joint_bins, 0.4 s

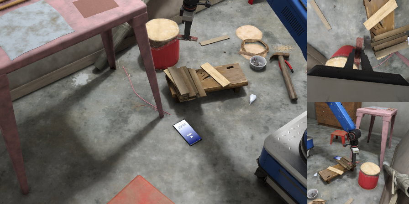R joints 93 61 75 2 42 -47, 223 -968 240, 2 -2 -100, 75 67 0, 22. Camera 1266 248 1556, -37 -54 -75, -82 58 -1

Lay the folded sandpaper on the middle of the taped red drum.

121 155 60 126 164 174 39
